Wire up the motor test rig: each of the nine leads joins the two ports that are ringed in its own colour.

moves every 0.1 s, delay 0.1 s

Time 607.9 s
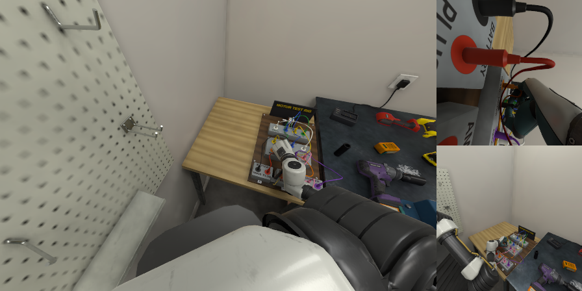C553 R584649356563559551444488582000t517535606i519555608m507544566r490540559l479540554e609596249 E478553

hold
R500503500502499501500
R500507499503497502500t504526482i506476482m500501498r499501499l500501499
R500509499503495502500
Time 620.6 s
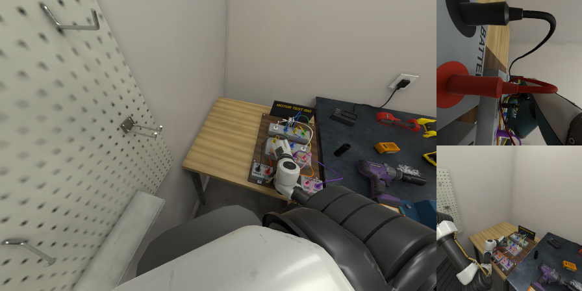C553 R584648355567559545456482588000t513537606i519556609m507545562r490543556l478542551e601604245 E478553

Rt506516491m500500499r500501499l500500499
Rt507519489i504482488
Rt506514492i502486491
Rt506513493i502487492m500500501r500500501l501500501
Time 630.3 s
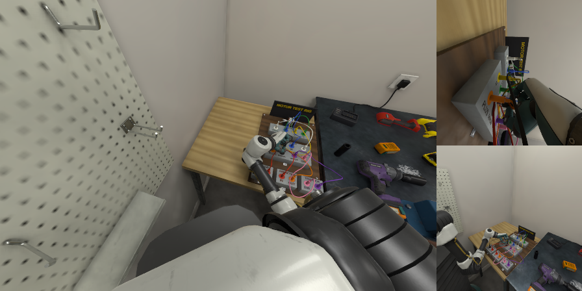C553 R585646356580559485528487595000t516536606i518556609m507545562r489543556l478542551e564628265 E478553

R497494489
R497496491
hold
R499498499
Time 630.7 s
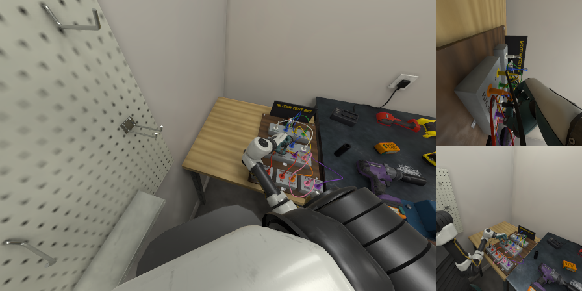C553 R585644353580559485528487595000t516536606i518556609m507545562r489543556l478542551e564628262 E478553

hold
hold
R499499499
hold
hold
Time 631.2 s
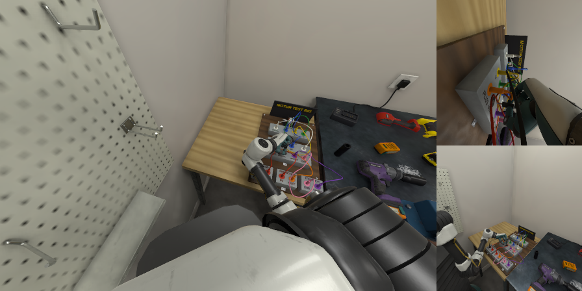C553 R585644352580559485528487595000t516536606i518556609m507545562r489543556l478542551e564628262 E478553

R499498500
hold
R499499500
R498502501
R497506503500499500500
R497504505500497500500
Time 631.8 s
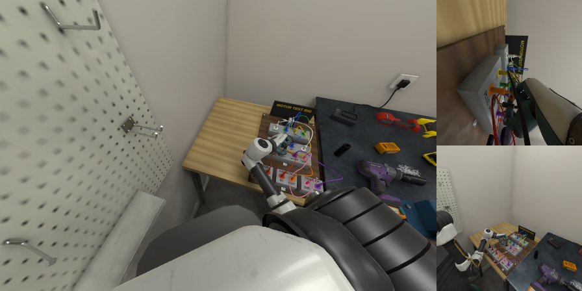C553 R584646353580559485528487595000t516536606i518556609m507545562r489543556l478542551e563628262 E478553

R497501507500494500500
R498499510500492500500
R499498512500490500500
R499498513500489500500
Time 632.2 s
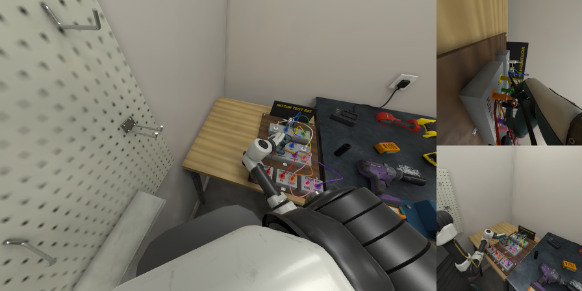C553 R584646357581559492519487597000t516536606i518556609m507545562r489543556l478542551e564628262 E478553

R499499513500489500500
R499499509
R499498503
R498497497500503500500
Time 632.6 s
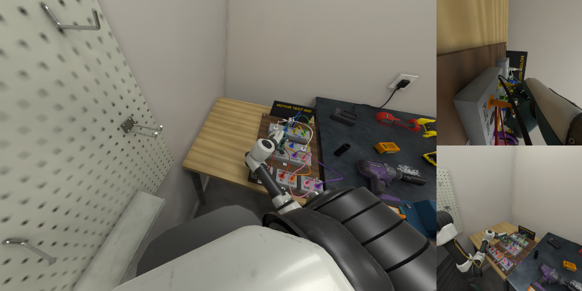C553 R584646361581559501508487599000t516536607i518556609m507545562r489543556l478542551e568627262 E478553

R499497492500507500500t503512495i502488493
R499497490500509500500t503514493i503487491m500500501
R499497489500509500500t503512494i500488492
R500497490500507500500t504513493i499487492
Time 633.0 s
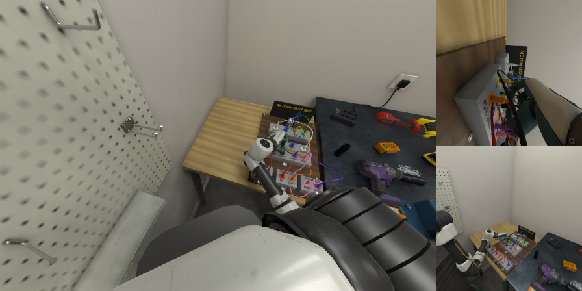C553 R584646358580559494517487598000t515536607i521556609m507545562r489543556l478542551e566627262 E478553

R500496491500505500500t504510495i499491495
R500496491500503499500
R500497492500502499500
R500498495
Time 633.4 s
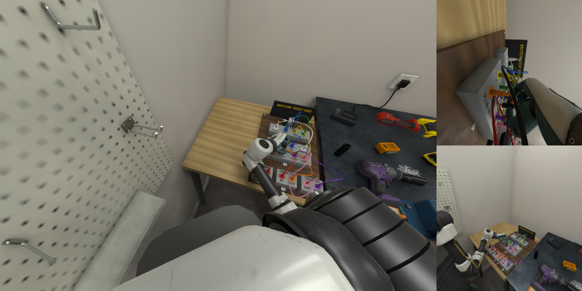C553 R585645354580559489523486596000t515536607i520556609m507545563r489543556l478542551e565628261 E478553

R499498498500501500500
R499498499
hold
hold
hold
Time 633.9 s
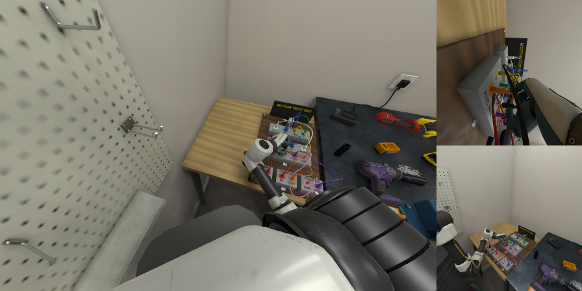C553 R585645353580559488525487596000t515536607i520556609m507545563r489543556l478542551e565628261 E478553

hold
R501500500503500499500
R502501501505500499500i501490493
R501503500
R500504500
R499504500
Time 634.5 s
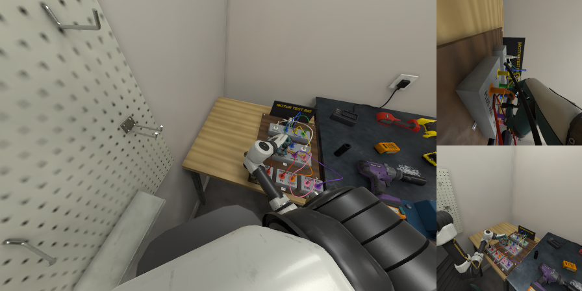C553 R585645353581559490524482595000t515536607i522555609m507545563r489543556l478542551e566628260 E478553

R499503500
R498502500
R497502500t505513493i498489494
R496501501500500500500t506515491i499487492
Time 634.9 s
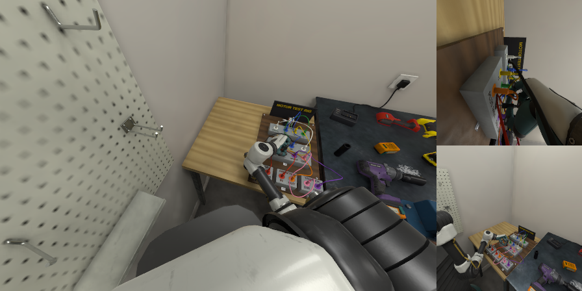C553 R586647353581558490524482595000t514536607i523555608m507545563r489543556l478542551e565628260 E478553

R496502501t506516491i499486491
Rt507518489i500484489
R498501500t508520487i504482487
Rt508521487i504481487
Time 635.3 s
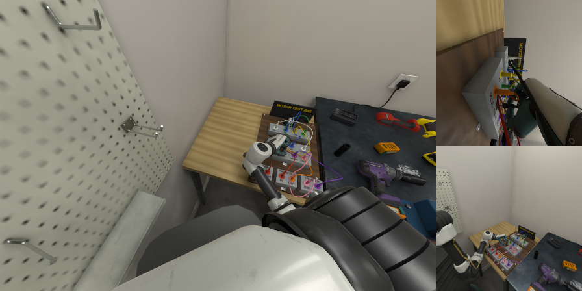C553 R585647354581558491524482595000t513536607i519556609m507545563r489543556l478542551e564628260 E478553

hold
hold
hold
hold
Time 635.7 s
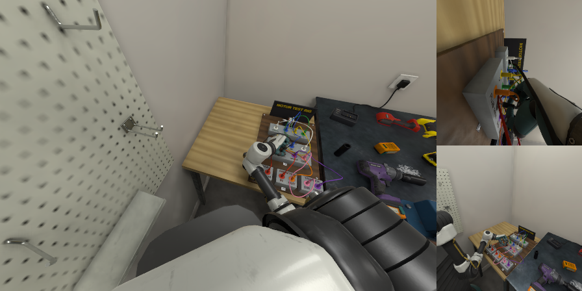C553 R585647354580559491524482595000t514537606i519556609m507545563r489543556l478542551e564628260 E478553

hold
R499497500
R499494500
R499493500499500499500t506518489i504483488
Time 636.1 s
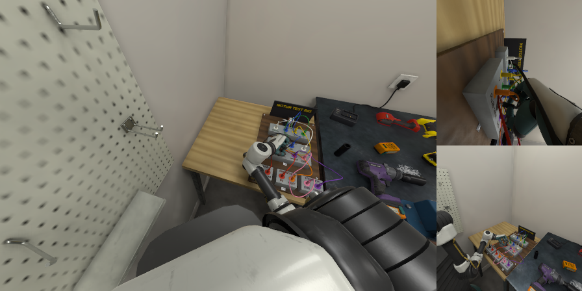C553 R584647353580559491524482595000t515537606i519556609m507545563r489543556l478542551e564628260 E478553

R499493500497500500500t504514493i503486491m500500499r500501499
R499495500t503510495i502490493
R499496500
hold
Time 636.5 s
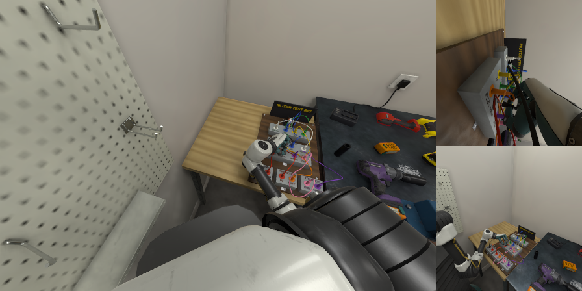C553 R584645353580559489525485596000t517536607i518556609m507545562r490544555l478542550e564628261 E478553

hold
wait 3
R501499500497500500500
R502500499494500501500
R503500499493500502500
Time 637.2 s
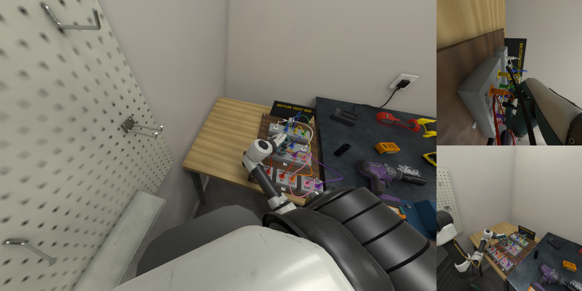C553 R585645353580558487525487596000t517536607i518556609m507545562r490544555l478542550e565628262 E478553

R503500499493500502500t501510495i502489494m500500501r500499500
R502501500
R500503500
R499504500
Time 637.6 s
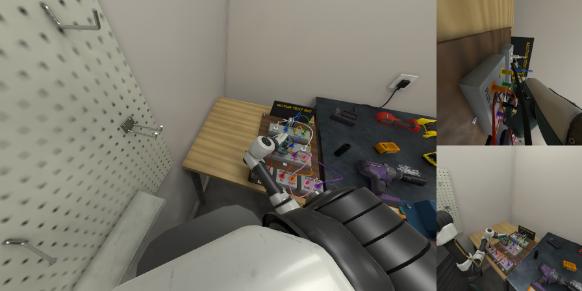C553 R586646353579559483525495597000t516536607i518556609m507545563r490543556l478542550e566627263 E478553

R498503500
R497502500t502511495i503488493
R496500500t502510495i503489493
R496500501
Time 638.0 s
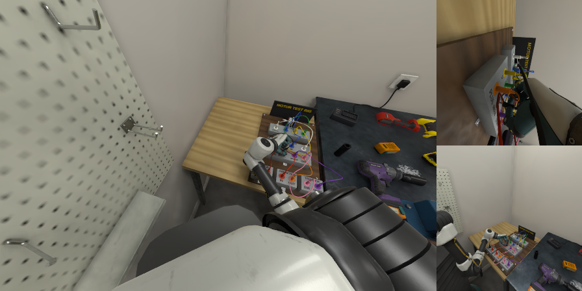C553 R586648353579559483525495597000t516536607i518556609m507545563r490543556l478542550e565628263 E478553

R495500501499500500500t502512494i502487491
Rt503514493i495486491
Rt504515491i496484489
Rt505511494i502487493m500500499r500501500
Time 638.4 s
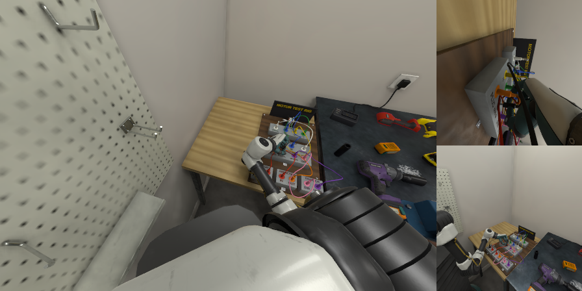C553 R584648353579559482525496597000t514537607i518557609m507545563r490543556l478542550e563628263 E478553

Rt505510495i503489494
Ri502489493
hold
Rt504512494i499487492
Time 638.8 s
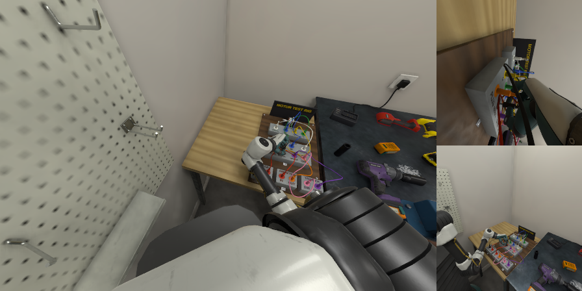C553 R585648354579559483525496597000t515537607i523557610m507545562r490544556l478542550e564628264 E478553

Rt504511495i500488493
Rt504510495
Rt503511494m500500501
R498500498500501500500t503515491i498484489r500499500
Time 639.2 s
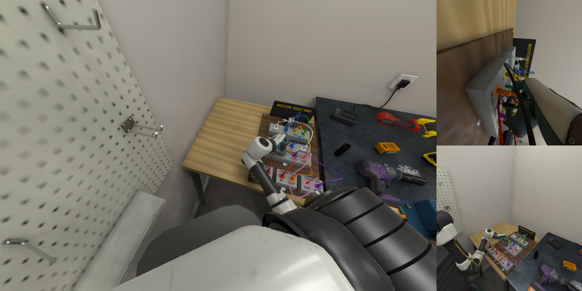C553 R585648354579559483525495597000t516537607i525557610m507545562r490544556l478542551e564628264 E478553

R498501497501502500500t504518489i497482487
R498501497502503500500t505520487i499479485
R499501498503504499500i503479484
R499502499503504499500t505518489i504481487m500500499
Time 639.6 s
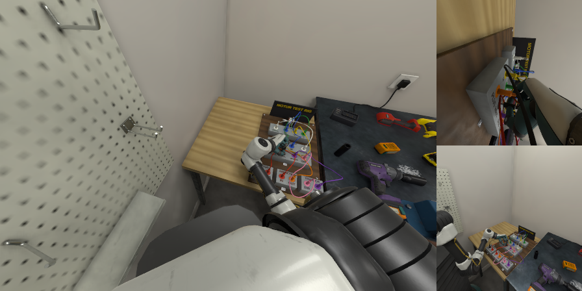C553 R584648353578559482528493596000t515537607i518557610m507545563r490543556l478542551e562628264 E478553

R499504500502505499500t504514492i503484490r500501499
R499505500501506500500t505516490i504482488
R499504500500505500500t505519488i504480486
R499503499499503500500t506521486i505478483
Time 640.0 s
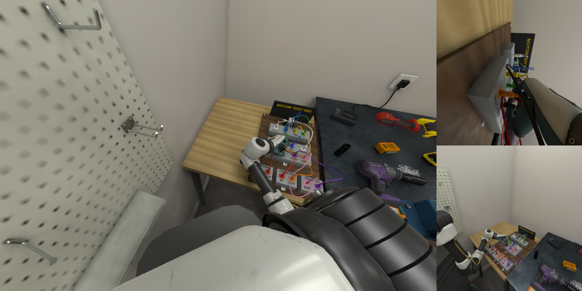C553 R584649353578559478534490594000t515537607i519557610m507545562r490544555l478542550e560629265 E478553

R500503499t506523484i506476481
R500503499500501500500t506525482i506474479m500500501
hold
Rt507525482
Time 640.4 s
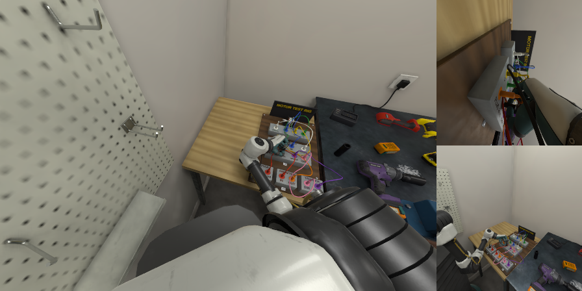C553 R584650353577559476536490593000t515537607i518557610m507545562r490544555l478542550e560629266 E478553

hold
hold
R499501499t507524483i506476480r500499501
R499499499t505515490i504484488m500499504r500500503l500500502
Rt503502498i501497496m500499506r500496506l501497505
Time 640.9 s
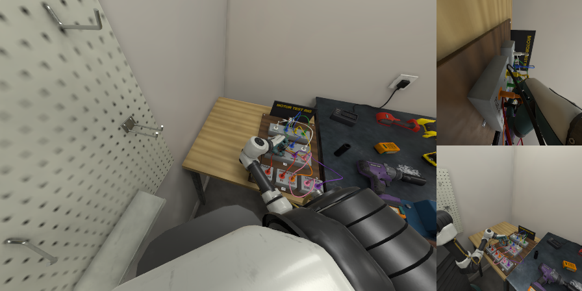C553 R584650353577559476537490593000t515537607i518557610m506545563r490543556l478542551e560629266 E478553

R499498499t503495500i500504498m500498508r500497508l501498506
R501496500501500499500t503495501i500505499m500499506l500499504
R504494500502500498500t502495500i499505499m500500504r500500504l500500502
R503494500t500498500i499502500m500500504r500500502l500500502
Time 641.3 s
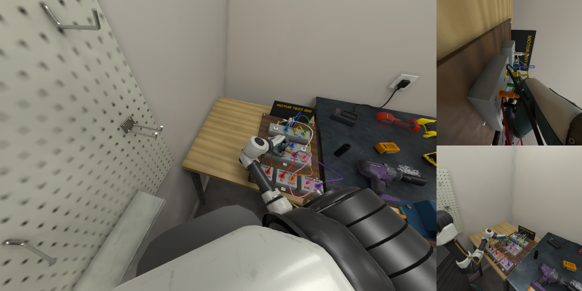C553 R585649353577559476537489592004t518533607i518561608m507543571r490540564l478540557e561628266 E478553

Rr500500502
Ri500499500
Ri500499500l500499501
Rt500505500i501495500l500499501
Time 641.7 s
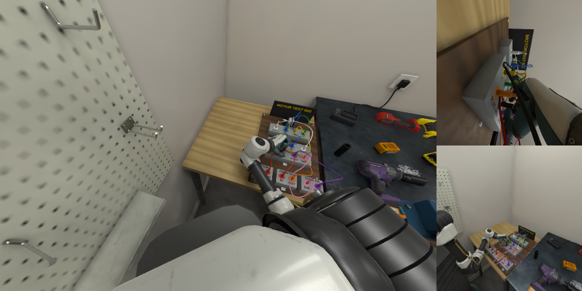C553 R585648353578558477536488592005t518532606i518562608m507543574r490540566l478540558e561628266 E478553

hold
R500499500i501495500
Rt500498500i500499500
Rt501507495i501491495m500500498r500500498l501500499
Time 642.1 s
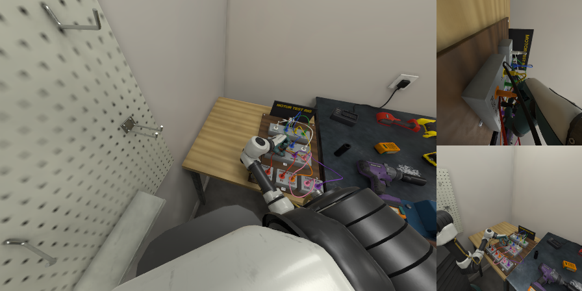C553 R585648353578558477536488592001t517535607i519558608m507543575r490540566l478539559e561628266 E478553

Rt502517489i503483488m500500497r500500497l501500497
Rt503524484i505478483m500500497
Rt504524484i505479485m500500497r500500497l501500497
Rm500500497r500500497
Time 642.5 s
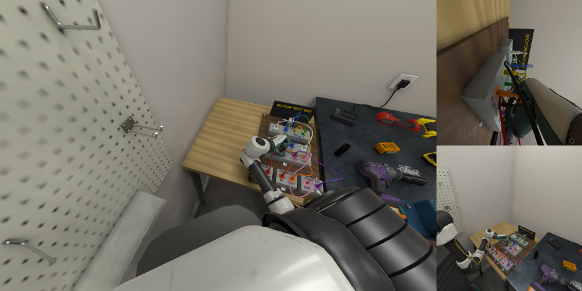C553 R586648353578558477536488592000t517536606i519556607m507543571r490540563l479539556e561628266 E478553

Rt504524483i505478484m500500497r500500497l500501498
Rm500500497r500500497l500500498
Rt504524483m500500497l500500498
Rm500500497r500501497l500501498
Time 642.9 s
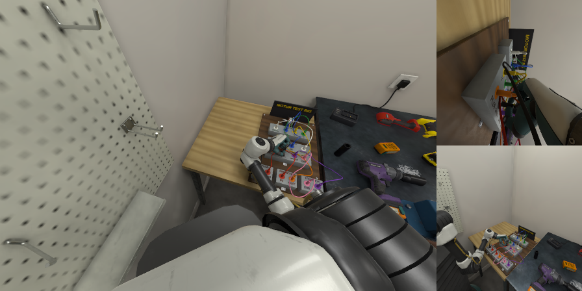C553 R586648353578558477536489592000t517536606i519556607m507543567r490540560l479539553e561628266 E478553

R499499500501500500500
R498503499502499500500m500501497l500501499
R497507498503498499500r499501499l500501499
R497509498502496499500
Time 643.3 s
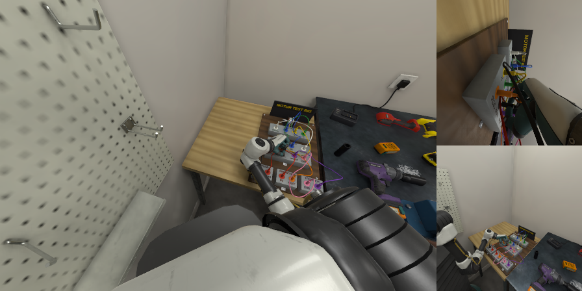C553 R585649353579558479535485593000t516536606i519556608m507544564r490541557l479541552e561629265 E478553

R498510498501494500500
R499508498500493500500t506524483i506476482m500501499r500501499
R499506498500494500500
R499505498499496500500
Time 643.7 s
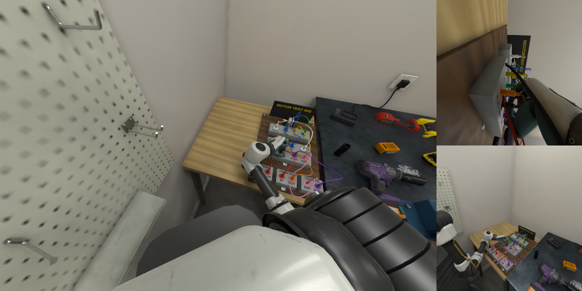C553 R585650353581558487527484595000t515537606i518556608m507545563r490542557l478542551e563629262 E478553

hold
R499505498499499500500
hold
hold
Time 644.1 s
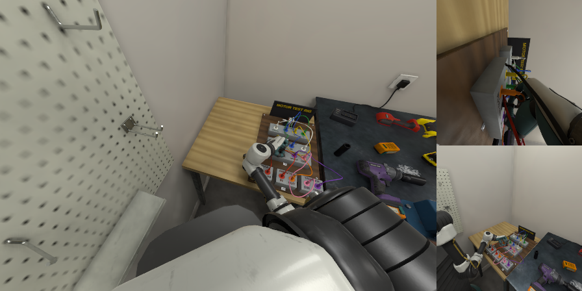C553 R585650354581558489524484596000t515537606i518556608m507545562r490542556l478542551e564628260 E478553

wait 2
R499502498t505522485i505478484m500500501r500501500
R499499498t504512493i503489492m500499505r500499502l500500502
Rt503498499i500503498m500498510r500498506l501497505
R499499498t502493502i499508500m500500508r500499505l500498504
Rt502491502i499509501m499500506r500499503l500499503
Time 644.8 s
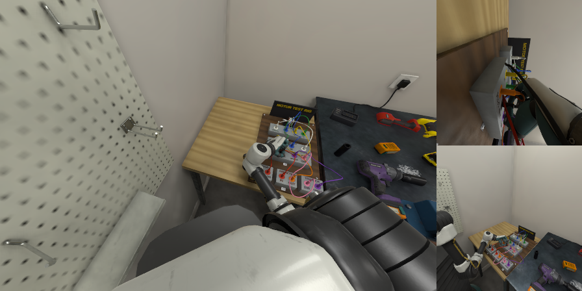C553 R585650353581558489524484596000t516536606i518557607m507544567r490541559l478541553e564628259 E478553

Rt501493501i499507501r500500502l500500502
Rt500498499i500502500r500500502
Ri500499500m500500502r500500502l501500502
R499496500t499494500i499505500r500500502
